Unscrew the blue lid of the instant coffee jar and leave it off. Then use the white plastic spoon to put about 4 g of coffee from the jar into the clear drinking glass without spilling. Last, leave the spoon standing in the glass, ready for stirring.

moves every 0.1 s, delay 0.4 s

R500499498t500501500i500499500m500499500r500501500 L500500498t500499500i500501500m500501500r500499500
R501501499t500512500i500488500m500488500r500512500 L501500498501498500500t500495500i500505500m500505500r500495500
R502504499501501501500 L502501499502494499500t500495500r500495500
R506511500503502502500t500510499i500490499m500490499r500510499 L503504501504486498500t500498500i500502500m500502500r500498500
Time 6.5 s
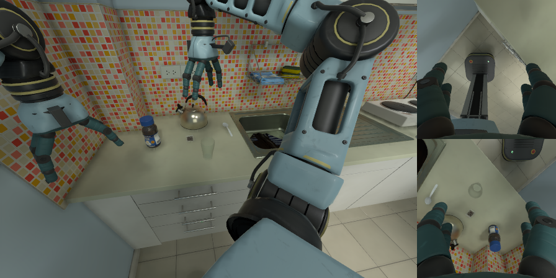C538 R499535362500600500441500419112t519434631i519566631m481566631r481434631e557504319 L432554308500600500559500580112t519566631i519434631m481434631r481566631e433520234

R509517502505503504500t500504501i500492501m500492501r500508501 L505507503506477497500t500491502i500514503m500514503r500486503
R513527504506505506500t500518501i500473501m500473501r500527501 L506510505508466495500t500499501i500502501m500502501r500498501
R517535505508506508500t500507501i500491501m500491501r500509501 L508513507510457492500t500492501i500512502m500512502r500488502
R519542506509508509500t500513499i500482499m500482499r500518499 L509515509510452489500t500503498i500495498m500495498r500505498
R520546507510508510500t500490498i500513498m500513498r500487498 L510516509510449486500i500495498m500495498r500505498
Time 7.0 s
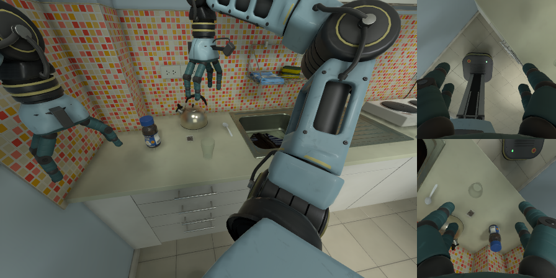C538 R500537363499600502440501420090t519447631i519554631m481554631r481446631e561506318 L433555309501600503551497586107t519561631i519439631m481439631r481561631e431519233

R516546507510508511500t500490499 L510516509510448484500t500505499
R511544508509507510500 L510516509509448482500e488496485
R503538509508506509500 L509516509508449479500e490496486
R495532510507505508500 L509516510508449477500
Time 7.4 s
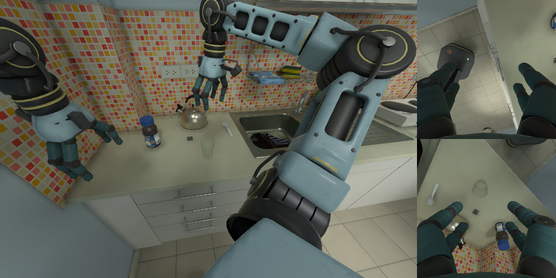C538 R506551366488598513432502426063t519458632i519537632m481537632r481463632e574516318 L436561313507598517496483598099t519558631i519443632m481443632r481557632e425518228

R484525511506504506500 L509516510507450475500
R474519512504503505500 L509516510506451473500
R464513514503502503500 L509516510505453471500
R456507515502501502500 L509517510504454470500
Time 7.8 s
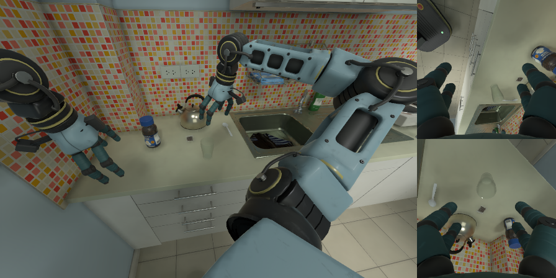C538 R508564370479595523427501431086t519449631i519551631m481551631r481449631e582524315 L439566317513594531443481580104t519561631i519440631m481440631r481560631e421517223

R450503516 L510517510503455468500
R448501516501501502500 L510517510503456466500
R447501516 L510517510502458464500
R447501516 L510516509502459462500
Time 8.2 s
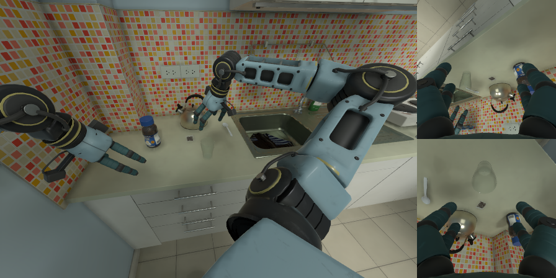C538 R499571375475593528425500434087t519449631i519551631m481551631r481449631e577526323 L442571321519587547406502534104t519561631i519440631m481440631r481560631e419516220

R445501515502500502500 L509516509501461460500
R444501514 L509516510500462459500
R443501514 L509517510499464457500
R444501515501499502500 L509517510498467456500
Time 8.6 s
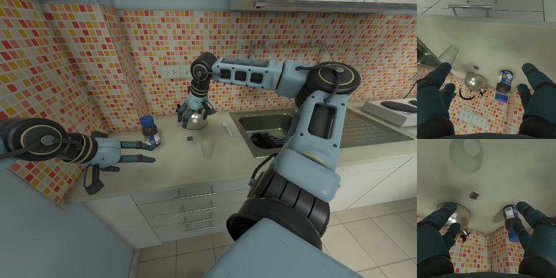C538 R479572382475592529424500435087t519448631i519552631m481552631r481448631e562523332 L446578326524575561413545480104t519560631i519440631m481440631r481560631e419515219

R444500515 L507517509498469456500
R443500515501499502500e441508507 L504517508497472455500
R444500514e442514506 L498518506497474454500
R447501513502500502500e443517503 L491518504497475453500
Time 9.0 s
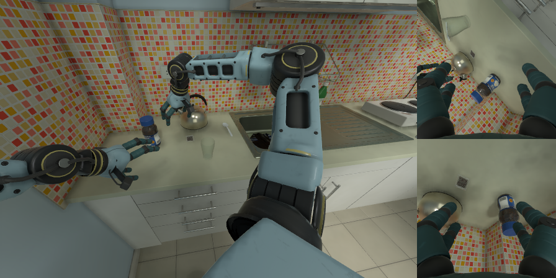C538 R463572387475592530424501435087t519448631i519552631m481552631r481448631e543516335 L449583330529564571453574452104t519560631i519440631m481440631r481560631e419518221

R453502511e447518499 L481520501496476451500
R459501508e454524500 L472521498496476449500
R469500505e465527503 L462523494496478448500
R479500503e476526504 L454524491495480448500e479579468
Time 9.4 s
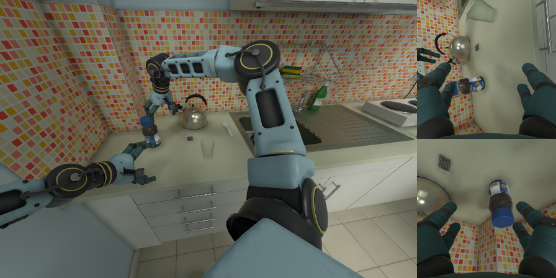C538 R445573393474591531425500434087t519448631i519552631m481552631r481448631e523519336 L450589333534550580515581443104t519560631i519440631m481440631r481560631e412531222

R490501502e486520504 L451523490496484452500e489567471
R496500500 L455519491497488457500e496552477
L465514493499492467500
L476509494499495476500
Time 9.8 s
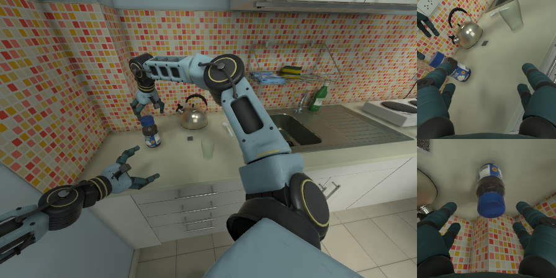C538 R432573396473591532425501434087t519448631i519552631m481552631r481448631e511527337 L441595333536533587571551451104t519560631i519440631m481440631r481560631e402555214

L485505496499497486500
hold
hold
hold
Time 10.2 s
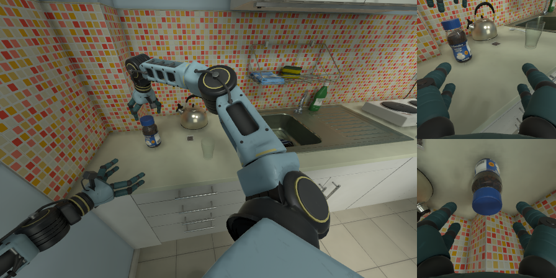C538 R430573397472591532425500434087t519448631i519552631m481552631r481448631e510529338 L426601331536520591592509461104t519560631i519440631m481440631r481560631e401569207

hold
hold
L501499498
R501499496 L502498497
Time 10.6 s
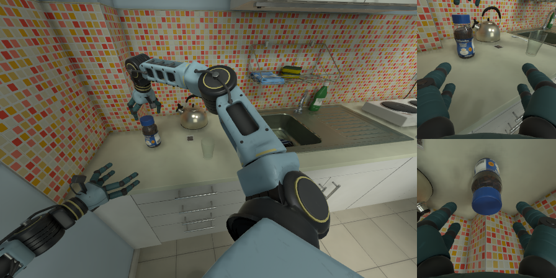C538 R430573397472591532425500434087t519448631i519552631m481552631r481448631e510529338 L424602331536518592593500463104t519560631i519440631m481440631r481560631e401570207

R502498496
hold
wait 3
R499501499500498501500t500504500i500495500m500495500r500505500
R498504500501497501500
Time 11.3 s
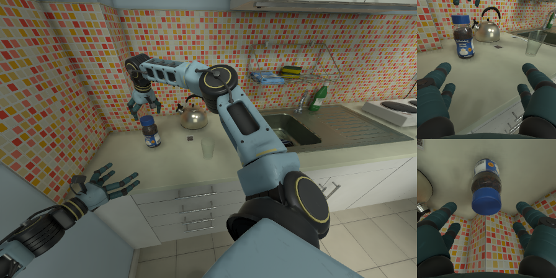C538 R430573397472591532425500434087t519448631i519552631m481552631r481448631e510529338 L424602330536518592593500463104t519560631i519440631m481440631r481560631e400570206

R497508503502494502500t500504500i500495500m500495500r500505500
R495513506502491502500t500504500i500495500m500495500r500505500
R493518508503489503500t500504500i500495500m500495500r500505500
R492522509503488503500t500505500i500495500m500495500r500505500
R494524507503491503500t500505500i500495500m500495500r500505500
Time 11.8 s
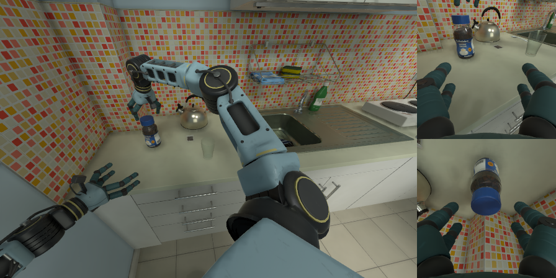C538 R429575398470590532428500431078t519453631i519547631m481547631r481453631e511529338 L424602330536518592593500463104t519560631i519440631m481440631r481560631e401570206

R497522503502494502500t500505500i500495500m500495500r500505500e498509502
R499517500t500505500i500495500m500495500r500505500e498504500
R500512499t500505500i500495500m500495500r500505500
R500506498t500505500i500495500m500495500r500505500
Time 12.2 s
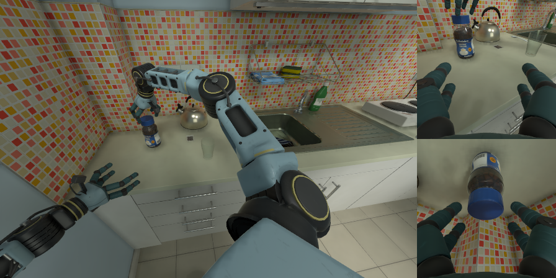C538 R426581400464588530436500423068t519458631i519542631m481542631r481458631e510534340 L424602330536518592593500463104t519560631i519440631m481440631r481560631e401570206

Rt500505500i500495500m500495500r500505500
Rt500500499i500495500m500499500r500501500
Rt500507499i500490499m500490499r500510499
R501500498t500521495i500469491m500468491r500532491
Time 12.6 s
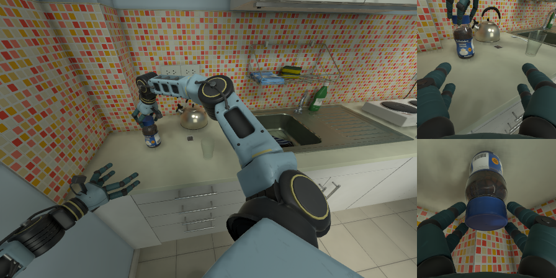C538 R426587401462588530438500422056t519464631i519536631m481536631r481464631e510535340 L424602330536518592593500463104t519560631i519440631m481440631r481560631e401570206

Rt500534489i500453479m500452479r500549479
Rt500536486i500449473m500449473r500552473
hold
Rt499534487
Ri500449473
hold
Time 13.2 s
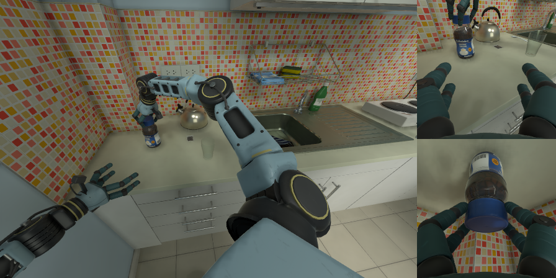C538 R426587401462588530438500422049t519468630i519533631m481533631r481467631e510535340 L424602330536518592593500463104t519560631i519440631m481440631r481560631e401570206

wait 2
R501496498 L502499499t500498501i500504501m500504501r500496501
R502492496 L503499499t500491502i500514503m500514503r500486503
R506488487 L507499500t500497500i500505501m500505501r500495501
R511485475 L511498500t500491501i500514502m500514502r500486502
R517487459 L515498500t500503499i500494498m500494498r500506498
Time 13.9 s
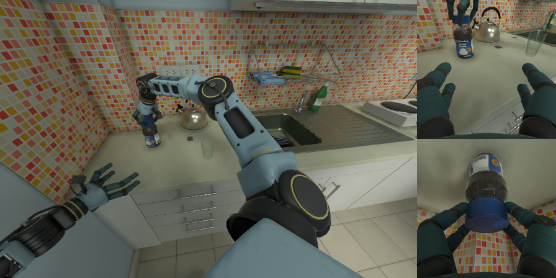C538 R426587401462588530438500422049t519468630i519533631m481533631r481467631e510535340 L424602330536518592593500463103t519560631i519441631m481441631r481559631e401570206

R520491447 L519498500t500504499
R522495441 L520498501
R523497439e537485498 L519498502
R523498439 L517498502
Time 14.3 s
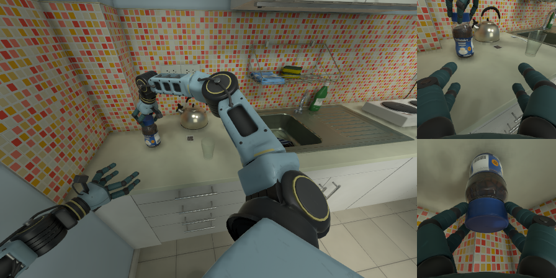C539 R429583395462587530438500422049t519468630i519533631m481533631r481467631e517530340 L427602331536518591593500463086t519553633i519451633m481451633r481549633e401571206

R523498439 L515498501
R523498439 L511499500
R522499441 L508499499
R518503452
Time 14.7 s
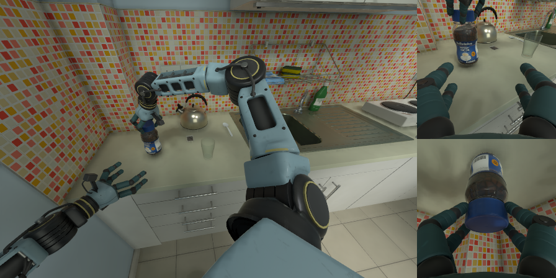C538 R436583375462587531438500422049t519468630i519533631m481533631r481467631e531523339 L433602332536518592593500463099t519558631i519443631m481443631r481557631e402572208

R513507466
R507510481
R503510492
R501507497500500500500
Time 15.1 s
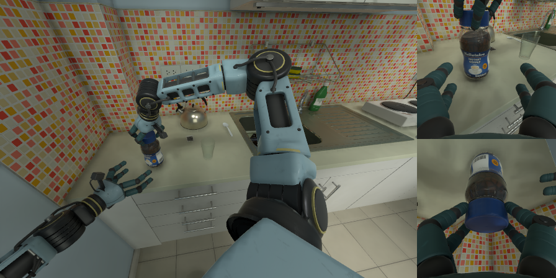C538 R443583357462587531438500422049t519468630i519533631m481533631r481467631e539520337 L436602333536518592593500463099t519558631i519442631m481442631r481557631e402573209

R501502498
hold
hold
Rt500533488
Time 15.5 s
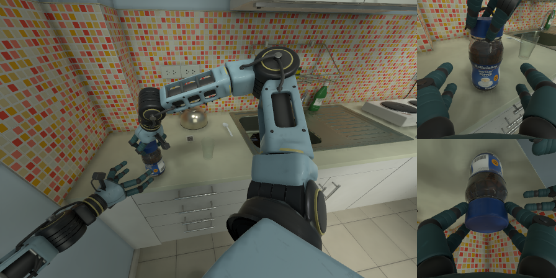C538 R445587352462588530438500422049t519468630i519533631m481533631r481467631e540520337 L436602333536518591593500463099t519558631i519442631m481442631r481557631e402573209

hold
hold
R500500498t499526493i500459483m500459483r500541483 L502500502t500496500i500505500m500505500r500495500
Rt500509499i500485497m500485497r500515497 L503501507
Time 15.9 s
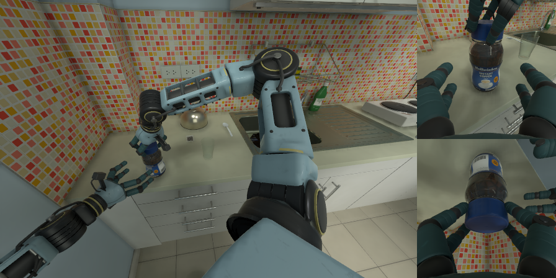C538 R445587352462587530438500422049t519468630i519533631m481533631r481467631e540520337 L436602333536518592593500463099t519558631i519442631m481442631r481557631e402573209

Rt500499500i500501500m500501500r500499500 L506504515t500496500i500505500m500505500r500495500
Rt500497500i500503500m500503500r500497500 L509506523t500496500i500505500m500505500r500495500
R501500499499501500500t500496500i500505500m500504500r500496500 L511508529501499500500t500496500i500505500m500505500r500495500
R501500499497502499500t500491500i500509500m500509500r500491500 L512509532t500496500i500505500m500505500r500495500
R500499499495505499500t499492501m500509500 L513508531t500496500i500505500m500505500r500495500
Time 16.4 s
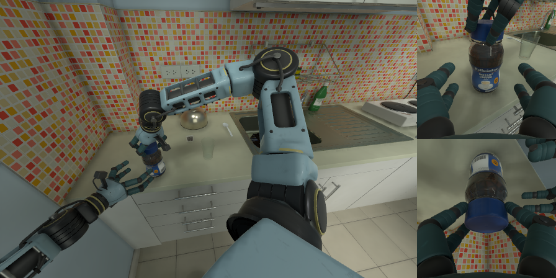C538 R445587352462587530438500422054t519465630i519535631m481535631r481465631e540520338 L437603336536518591593500463090t519553631i519447631m481447631r481553631e404574212

R499499499493508498500t499496501i500504500m500505500r500495500 L512507529t500496500i500505500m500505500r500495500
R499499499491512496500r500499500 L509506522t500496500i500505500m500505500r500495500
R499499499489514495500 L506504515t500496500i500505500m500505500r500495500
R499498500488516494500m500499500 L504502508t500496500i500499500m500505500r500495500
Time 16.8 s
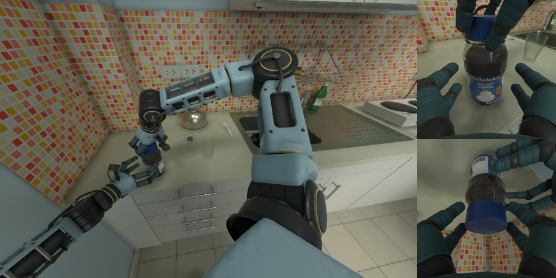C538 R445587352463589529436498423068t519458630i519542631m481542631r481458631e539520337 L441605346536517592593500463080t519549631i519452631m481452631r481548631e410576222

R499498500487517494500 Lt500501500i500499500m500505500r500495500
R499499500488517494500e480502501 Lt500500499i500503500m500502500r500499500
R499499500488517493500 Lt500485499i500526498m500523497r500478497
R498499500489517493500 Lt500470496i500546490m500543488r500457488
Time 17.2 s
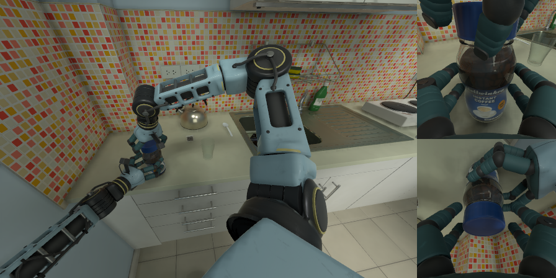C538 R444587353474594522423493437070t518457631i519543631m481543631r481457631e535519337 L443607353536517592593500464076t519545631i519453631m481457631r481542631e416577228

R498499499489518492500 Lt500461491i500558479m500555477r500444477
R498499499490518492500
R499499499491517492500 Lr500446477
R499499500492515492500 Li500557478
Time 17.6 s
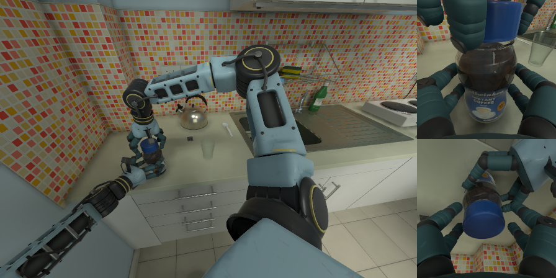C538 R444587353485598512411492455070t518457631i519543631m481543631r481457631e528519337 L444607353536517592593500464072t519543631i519456631m481460631r481540631e416577229

R499499499494513493500
R499499499496510495500
R500499499497507497500
hold
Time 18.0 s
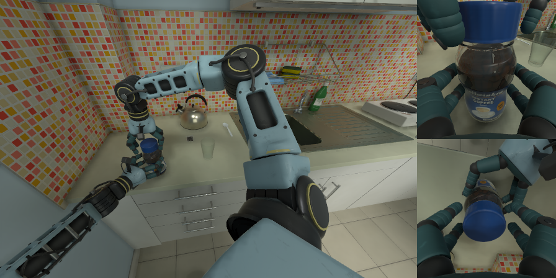C538 R444587353496600503404497474070t518457631i519543631m481543631r481457631e521519336 L444607353536517592593500464071t519543631i519456631m481460631r481539631e416577229

hold
hold
hold
hold
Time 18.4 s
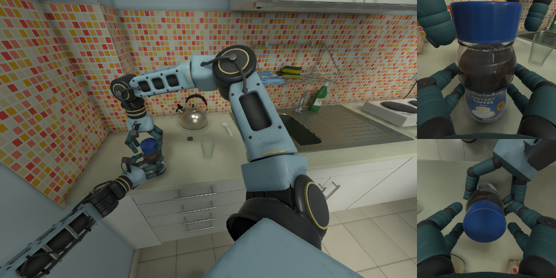C538 R444587353499600500402499481070t518457631i519543631m481543631r481457631e518519335 L444607353536517592593500464071t519543631i519456631m481460631r481539631e417577229

hold
R500500499
hold
hold
R500499499
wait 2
R501499500501500499500t500505500i500495500m500495500r500505500
R501499502
R501499503t500505500i500495500m500495500r500505500
R501499503t500505500i500495500m500495500r500505500
Rt500505500i500495500m500495500r500505500
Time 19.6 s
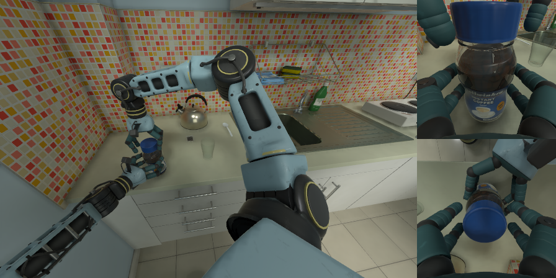C538 R444587353500600500402499482069t518457631i519543631m481543631r481457631e518519335 L444607353536517592593500464071t519543631i519456631m481460631r481539631e416577229

Rt500505500i500495500m500495500r500505500
Rt500505500i500495500m500495500r500505500
Rt500499500i500495500m500500501r500505500
Rt500507499i500489499m500489499r500511499
